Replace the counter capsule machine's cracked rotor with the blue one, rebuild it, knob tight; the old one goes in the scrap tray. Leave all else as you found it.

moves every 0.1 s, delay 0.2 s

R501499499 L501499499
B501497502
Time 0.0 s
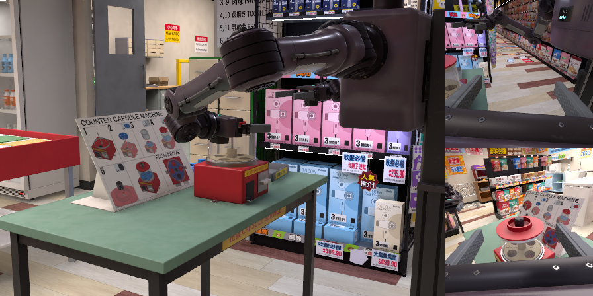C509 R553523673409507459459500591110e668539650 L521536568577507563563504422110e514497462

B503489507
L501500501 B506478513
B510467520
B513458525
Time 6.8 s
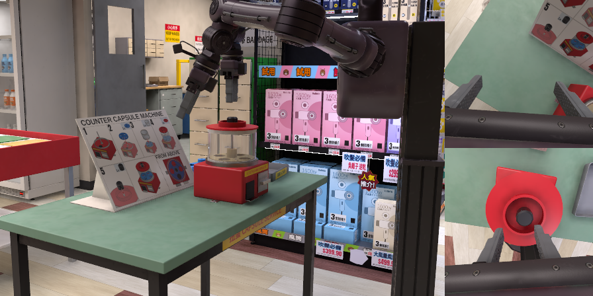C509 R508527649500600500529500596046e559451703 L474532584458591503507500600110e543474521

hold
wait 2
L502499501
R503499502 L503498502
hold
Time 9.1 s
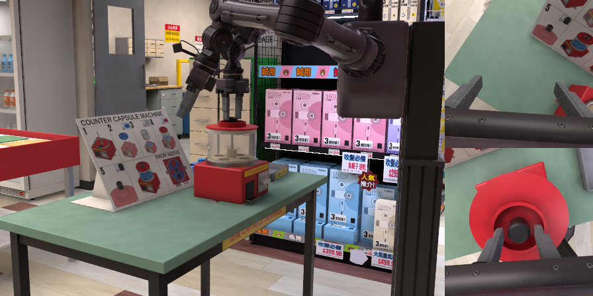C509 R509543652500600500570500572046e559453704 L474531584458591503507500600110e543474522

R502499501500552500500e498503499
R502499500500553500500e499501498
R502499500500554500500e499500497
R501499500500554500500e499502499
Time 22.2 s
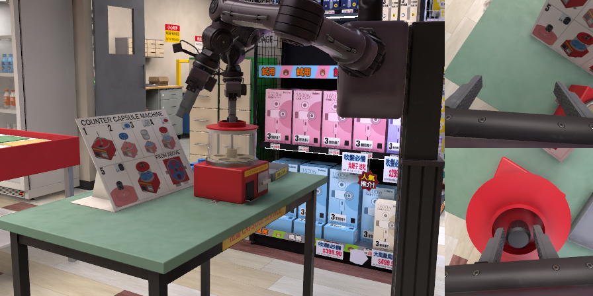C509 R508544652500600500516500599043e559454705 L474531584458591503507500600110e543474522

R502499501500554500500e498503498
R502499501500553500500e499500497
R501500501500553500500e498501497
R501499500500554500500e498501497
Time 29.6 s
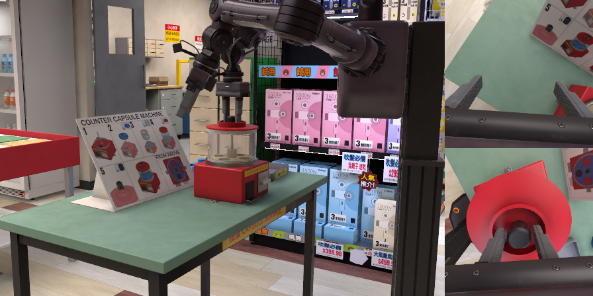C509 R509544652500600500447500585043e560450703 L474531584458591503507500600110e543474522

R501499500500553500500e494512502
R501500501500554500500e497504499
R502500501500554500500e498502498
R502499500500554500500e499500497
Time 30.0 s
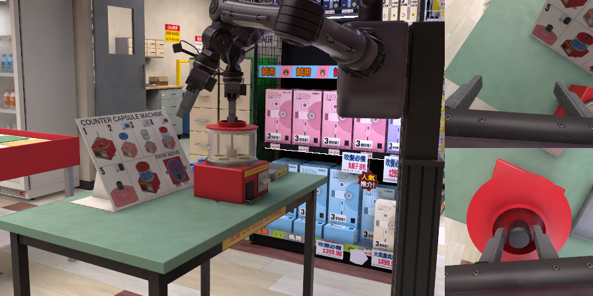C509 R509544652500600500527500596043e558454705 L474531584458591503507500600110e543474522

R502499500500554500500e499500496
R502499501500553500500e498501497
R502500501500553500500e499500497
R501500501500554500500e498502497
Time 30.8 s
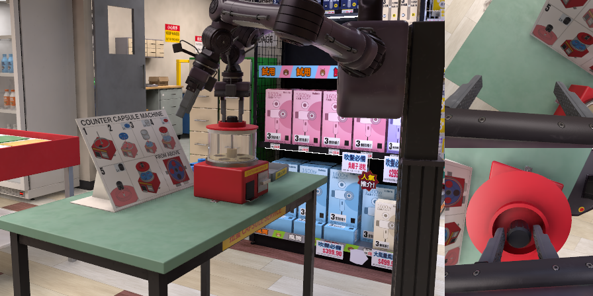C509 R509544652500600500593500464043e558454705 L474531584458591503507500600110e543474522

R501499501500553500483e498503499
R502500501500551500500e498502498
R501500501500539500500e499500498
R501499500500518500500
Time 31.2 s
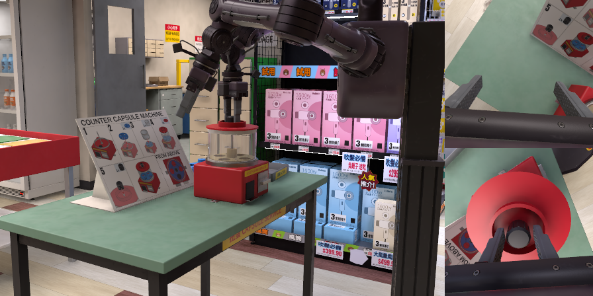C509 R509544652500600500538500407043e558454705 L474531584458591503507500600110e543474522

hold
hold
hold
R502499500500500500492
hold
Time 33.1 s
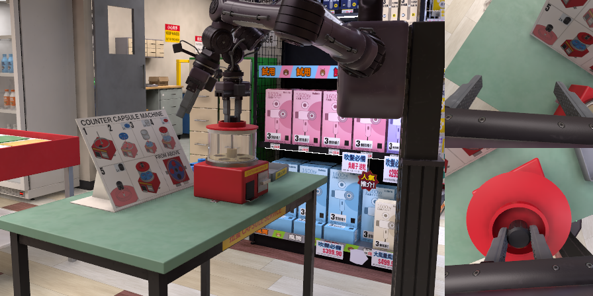C509 R509544652500600500563500577033e567439693 L474531584458591503507500600110e543475522

R501500500500447500500e498502499
R501500500500447500500e498502499
R501500500500446500500e497502500
R501500500500446500500e497503500
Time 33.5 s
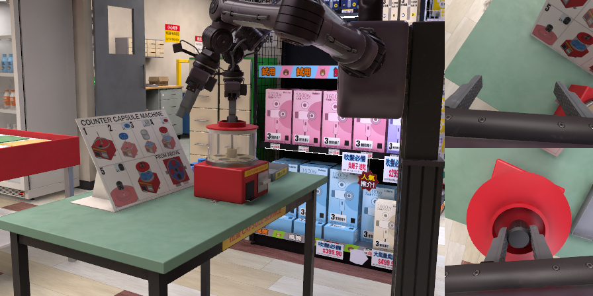C509 R509544652500600500486500599033e568438692 L474531584458591503507500600110e543475522

R501500500500446500500e498503499
R501500500500446500500e499501497
R501500500500446500500e498501497
R501500500500446500500e497502499
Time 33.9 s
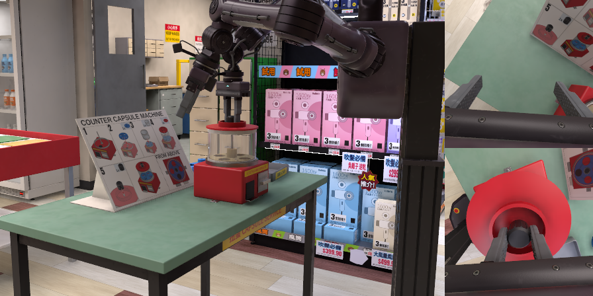C509 R509544652500600500417500556033e568438692 L474531584458591503507500600110e543475522

R501500500500446500500e497503501
R502500500500447500500e497503500
R502500500500447500510e498502498
R502500500500447500500e499501497
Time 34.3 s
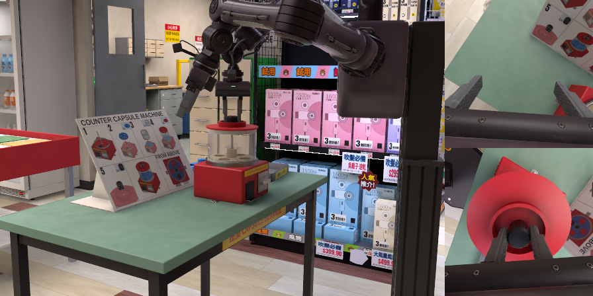C509 R509544652500600500403500476033e568438692 L474531584458591503507500600110e543474522

R502500500500452500500
R502500500500471500500
hold
hold
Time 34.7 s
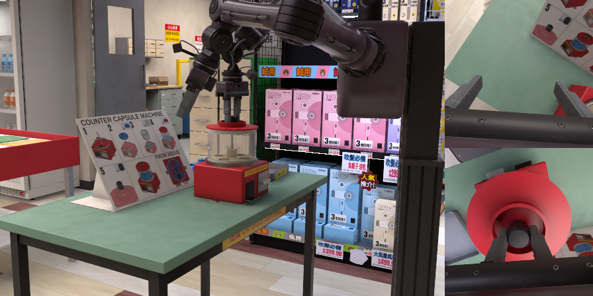C509 R509544651500600500438500421043e569437690 L474531584458591503507500600110e543475522

hold
hold
hold
hold
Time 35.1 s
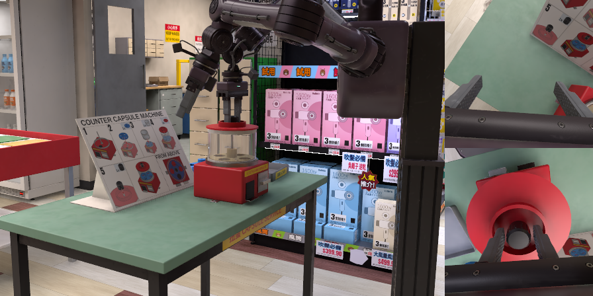C509 R509544652500600500438500421043e569437690 L474531584458591503507500600110e543474522

R501499500500523500500
R501500500500546500500
R501500501500553500500
R501499501500553501500
R502499501500554501500
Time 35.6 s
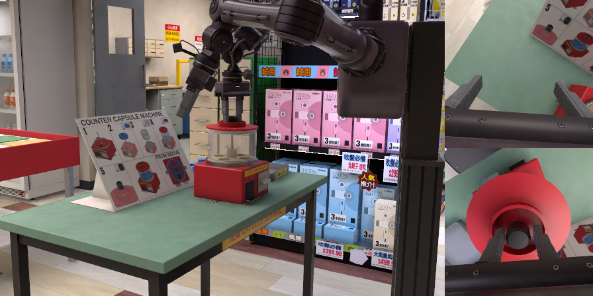C509 R509544651501600500410501456043e566440694 L474531584458591503507500600110e543474522

R502499501500554500500
R502500500500554500500
R501500500500553500500
R501499501500553500500
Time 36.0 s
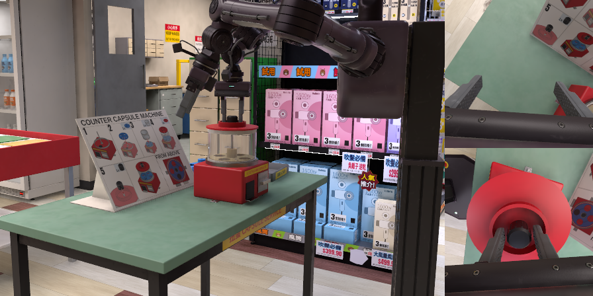C509 R509544652500600500407500537043e562446700 L474531584458591503507500600110e543474522

R501499501500554500500
R502500501500554500500e493512504
R502500501500554500500
R502499501500554500500e494511502
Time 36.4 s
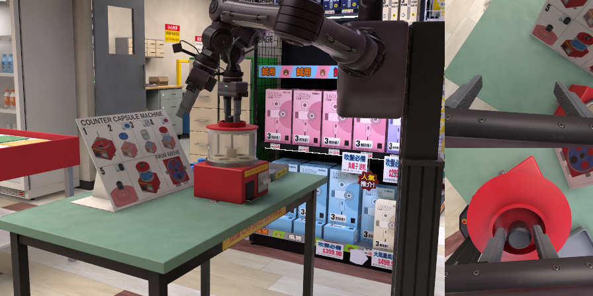C509 R509544652500600500465500594043e559452704 L474531584458591503507500600110e543474522

R501499500500553500500e497505498
R501500500500553500500e499500496
R502500500501554500500e498502497
R502499501501554500500e499500497
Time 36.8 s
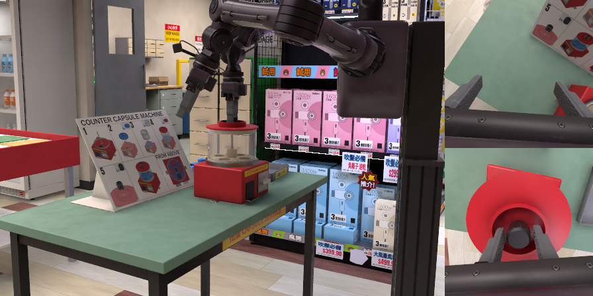C509 R509544652500600500545500589043e558454705 L474532584458591503507500600110e543475522

R501499501500554500500e499500498
R502499501500554500500e499501498
R502500501500554500500e499501498
R501499500500554500500e499501498
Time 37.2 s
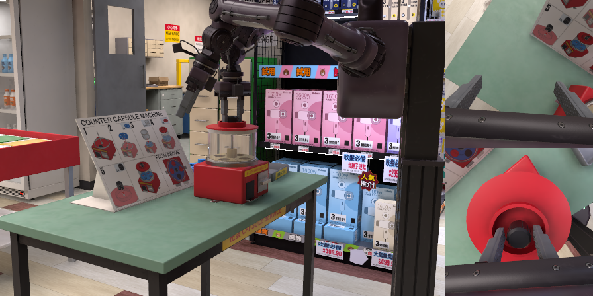C509 R509544652500600500597500526043e558454705 L474531584458591503507500600110e543474522

R501499500500553500500e498503499
R502500500500554500500e498504500
R502499501500554500483e499500498
R502499501500553500500e499502499
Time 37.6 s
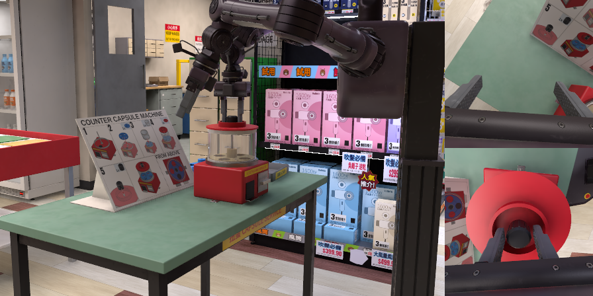C509 R509544652501600500584500446043e558455705 L474531584458591503507500600110e543475522

R501499501500548500500e499500498
R501500501500529500500
hold
R502500500500501500500
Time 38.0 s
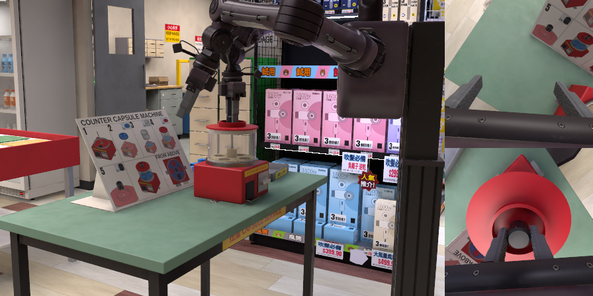C509 R509544652501600500526500403033e558454705 L474531584458591503507500600110e543474522

R502500500500500500492
hold
hold
R502500500500477500500e503493494
R502500500500453500500
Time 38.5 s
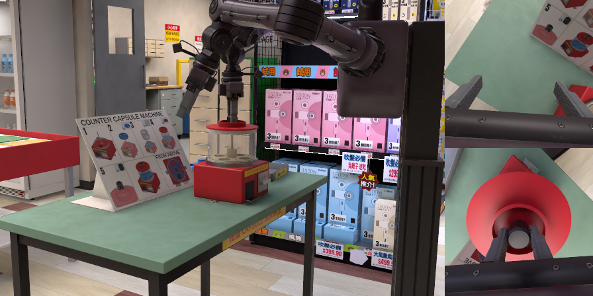C509 R509544652500600500522500402033e558454705 L474531584458591503507500600110e543474522

R502500500500446500500
R502500500500446500500e505488490
R502500500500446500500
R502500500500446500500
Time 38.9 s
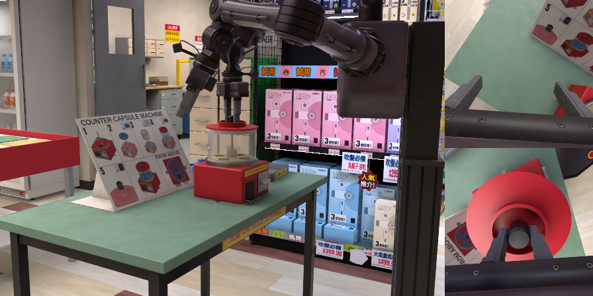C509 R509544652500600500577500437033e561448701 L474531584458591503507500600110e543475522

R502500500500446500500e507487488
R502500500500446500500
R502500500500446500500
R502500500499446500500e507489486
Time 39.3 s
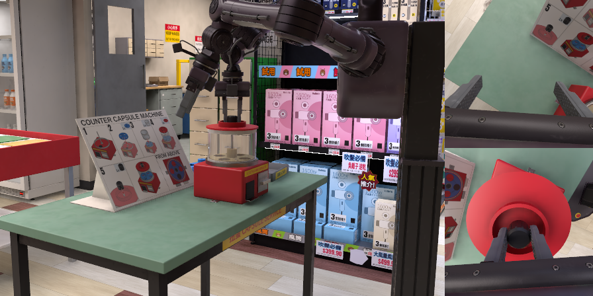C509 R509544652500600501599500515033e564443697 L474531584458591503507500600110e543475522

R502500500500446500500
R502500500500446500500e502496492
R502500500500446500500e498502499
R502500500500446500500e498503500
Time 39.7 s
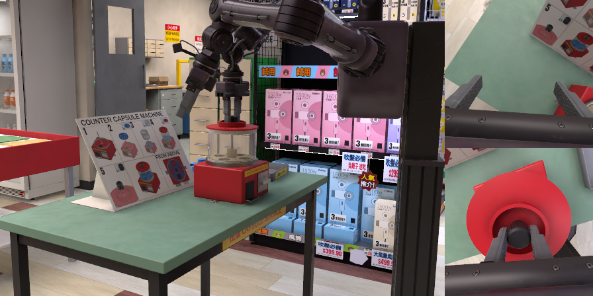C509 R509544652500600501555500583033e567438692 L474531584458591503507500600110e543474522

R502500500500446500500e498501498
R502500500500446500500e499501497
R502500500500446500500e498502498
R502500500500446500500e498502499
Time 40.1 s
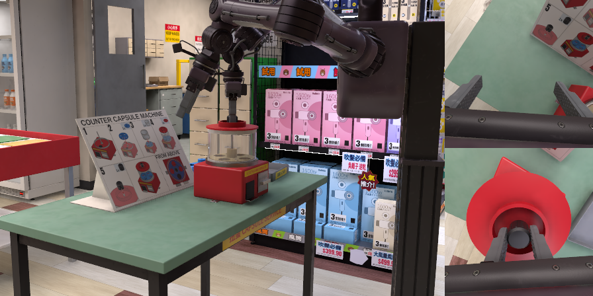C509 R509544652500600500475500597033e568438692 L474531584458591503507500600110e543475522

R502500500500447500500e496503500
R502500500500447500500e497503499
R502500500500446500500e498502497
R502500500500446500500e498502498
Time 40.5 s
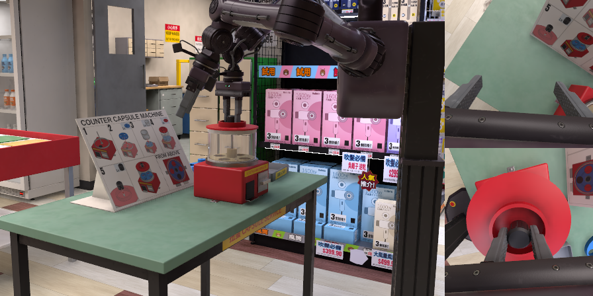C509 R509544652500600500412500547033e568438692 L474531584458591503507500600110e543474522

R502500500500446500500e497502498
R502500500500446500500e498502497
R502500500500447500500e498502496
R502500500500452500500
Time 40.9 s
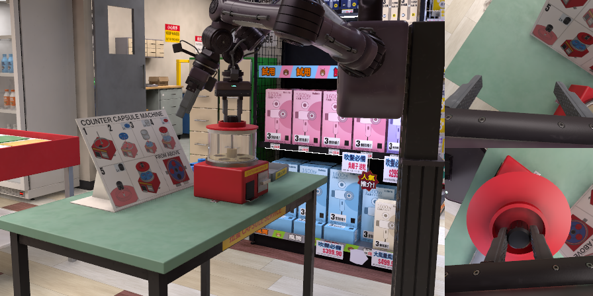C509 R509544652500600500406500466033e568437692 L474531584458591503507500600110e543475522

R501498500500471500500
R502495500
hold
hold
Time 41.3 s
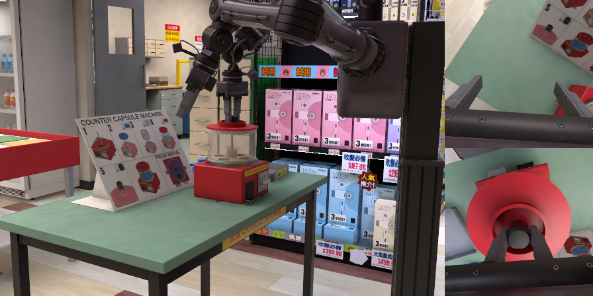C509 R509544652500600500439500421033e569436690 L474531584458591503507500600110e543475522

hold
R501490501 L506499508500501500500e498493504
R503481501 L511499516500502500500e496489507
R510479505499502500500 L517498525500506500500e496485509
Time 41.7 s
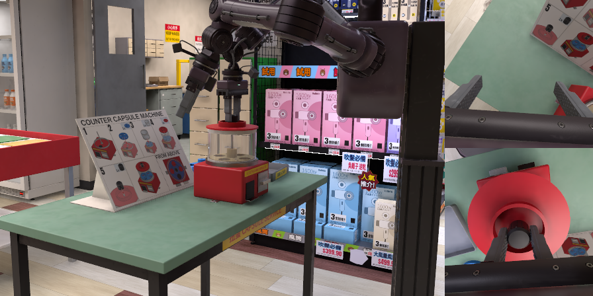C509 R509543652500600500439500421033e570435690 L474532585458591503507500600110e543473522

R518482511500504500500 L521499533500509500500e496481511
R530488519500508500500 L524499539500512500500e496477515
R539495524500512500500 L526499542500514500500e495478517
R543504526500514500500e516500540 L527499543500514500500e492485518
